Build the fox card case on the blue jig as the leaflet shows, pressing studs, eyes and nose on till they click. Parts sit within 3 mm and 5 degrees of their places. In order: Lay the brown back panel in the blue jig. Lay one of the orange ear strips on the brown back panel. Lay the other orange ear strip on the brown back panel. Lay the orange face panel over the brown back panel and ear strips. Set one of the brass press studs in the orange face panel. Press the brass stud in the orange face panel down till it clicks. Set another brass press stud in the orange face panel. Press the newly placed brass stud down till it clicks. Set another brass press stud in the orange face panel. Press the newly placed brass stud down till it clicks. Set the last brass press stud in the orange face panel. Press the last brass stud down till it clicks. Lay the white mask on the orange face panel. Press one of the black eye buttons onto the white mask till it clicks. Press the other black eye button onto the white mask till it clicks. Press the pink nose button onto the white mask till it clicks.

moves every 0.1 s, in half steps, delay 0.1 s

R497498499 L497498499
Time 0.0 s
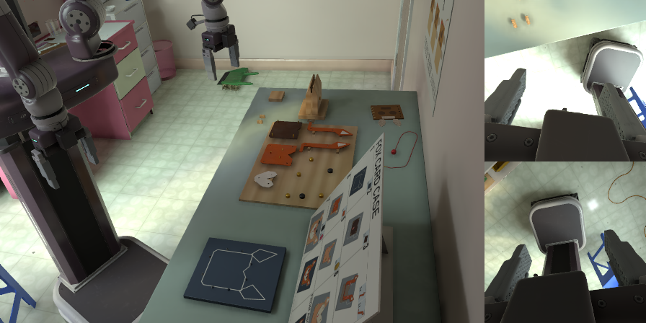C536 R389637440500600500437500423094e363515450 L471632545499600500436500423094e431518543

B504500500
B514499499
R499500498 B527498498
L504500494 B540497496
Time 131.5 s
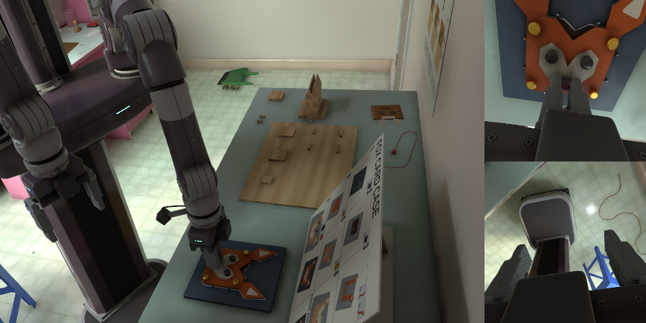C536 R404635398500600500434500425094e387511410 L464681405500600500472500404011e450563436

L498508501
hold
L499498503
hold
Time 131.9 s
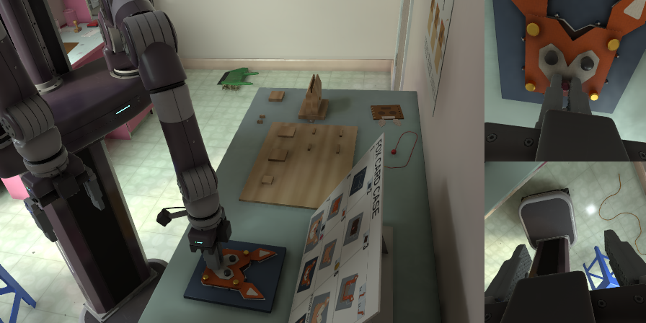C536 R404635398500600500434500425094e387511410 L464682405500600500472500404011e450563436

hold
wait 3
L499502503
L501504502
L501508502
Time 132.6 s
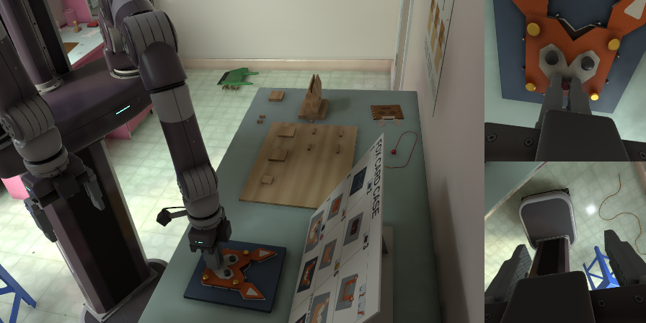C536 R404635398500600500434500425094e387511410 L464682406500600500472500404011e451563436

L499510503
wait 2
L499504503
L499502503
L499500503
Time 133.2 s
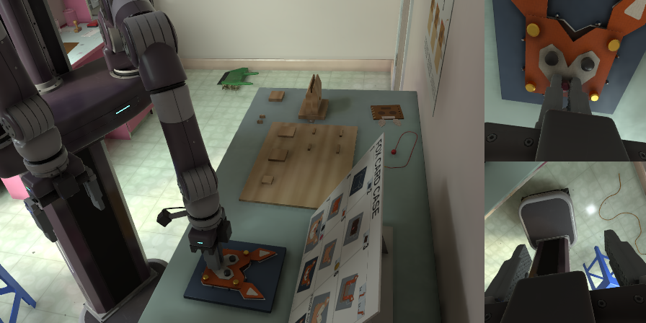C536 R404635398500600500434500425094e387511410 L464682405500600500472500404011e451564436

hold
hold
L499500503500500500510
L499500503500500500509
hold
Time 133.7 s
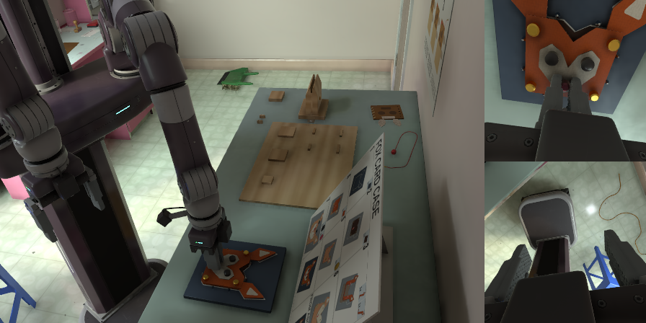C536 R404635398500600500434500425094e387511410 L464682406500600500472500404022e451564436

hold
L498490501
L498474501
L495452503
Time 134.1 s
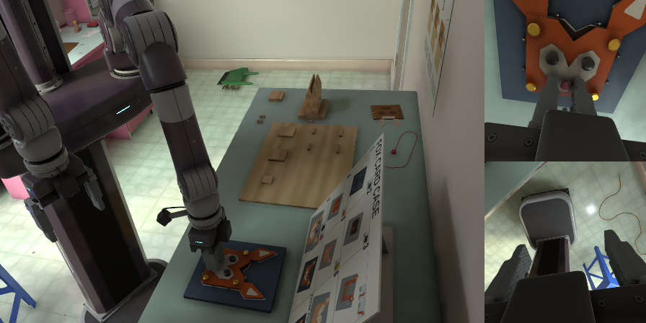C536 R404635398500600500434500425094e387511410 L464680406500600500472500404020e450562436

L484432504
L476424506500500500540
L473426508500500500540
L475436509503500501540
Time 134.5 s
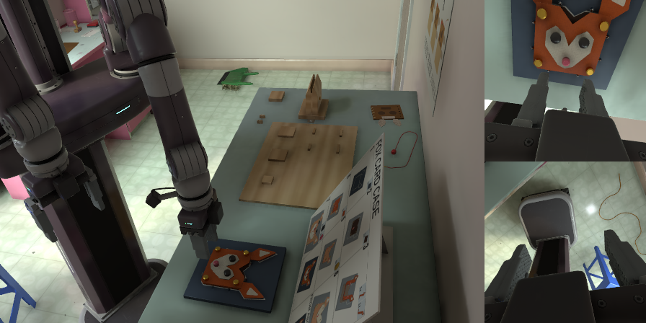C536 R404635398500600500434500425094e387511410 L460666407500600499472499404060e446548439

L479450507503500501534
L484468504
hold
L497496504
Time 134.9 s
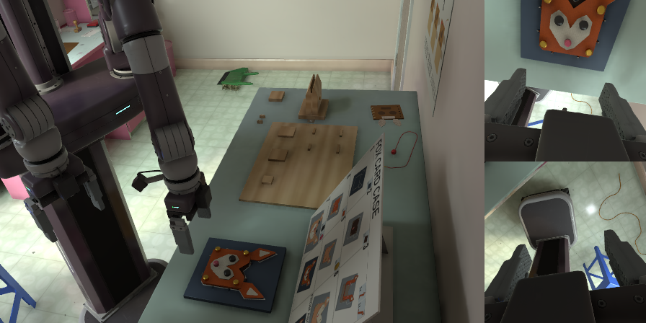C536 R404635398500600500434500425094e387511410 L457659407500600500472500404094e444542441

hold
hold
hold
hold
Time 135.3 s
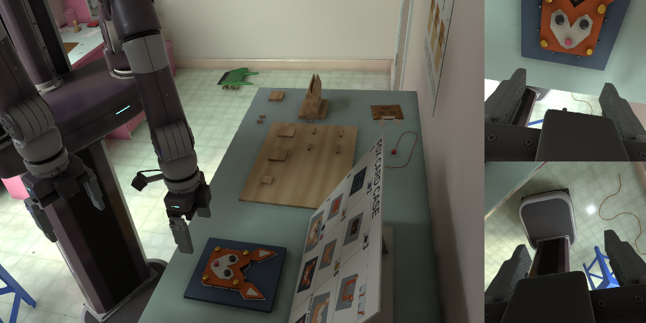C536 R404635398500600500434500425094e387511410 L457659407500600500472500404094e444542441

hold
hold
hold
hold
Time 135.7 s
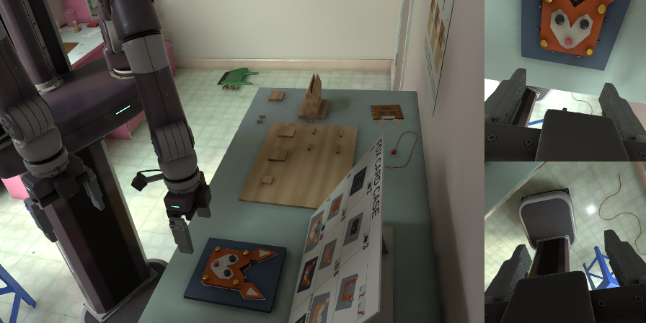C536 R404635398500600500434500425094e387511410 L457659407500600501472501404094e444542441

done
